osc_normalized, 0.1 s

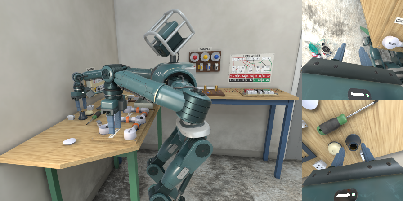R 621 -153 928, -1 0 -100, 39 92 0, 50. L 326 384 1002, 5 -1 -100, -31 -95 0, 42. Base. Camera 220 1024 1277, -5 -96 -26, -100 7 -4

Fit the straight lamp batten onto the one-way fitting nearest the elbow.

[-0.002, 0.003, -0.002, -0.005, -0.002, -0.013, 0.08, 0.000, 0.000, 0.000, 0.000, 0.000, 0.000, 0.24, 0.000, 0.000, 0.000]
